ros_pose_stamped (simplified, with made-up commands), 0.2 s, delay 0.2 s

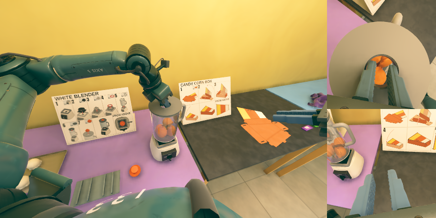R 436 -261 378, 53 61 -59, 76 -65 1, 21. L 458 109 334, 34 -26 -90, -58 -82 1, 18. Base. Head 15 40. Camera 112 22 608, 74 20 -64, 26 -97 0
right_pose: {position: {x: 0.4360, y: -0.2608, z: 0.3779}, orientation: {x: -0.810, y: -0.374, z: -0.412, w: 0.187}}
right_gripper: {position: 0.0207}
left_pose: {position: {x: 0.4578, y: 0.1088, z: 0.3339}, orientation: {x: 0.930, y: -0.295, z: 0.208, w: 0.072}}
left_gripper: {position: 0.0181}
base: {forward: 0.0000, left: 0.0000, turn_left: 0.000}
head: {pan: 0.262, tilt: 0.699}

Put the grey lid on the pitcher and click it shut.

right_pose: {position: {x: 0.4359, y: -0.2610, z: 0.3780}, orientation: {x: -0.810, y: -0.374, z: -0.412, w: 0.187}}
left_pose: {position: {x: 0.4575, y: 0.1083, z: 0.3325}, orientation: {x: 0.929, y: -0.296, z: 0.208, w: 0.073}}
left_gripper: {position: 0.0330}
base: {forward: 0.0001, left: 0.0000, turn_left: 0.000}
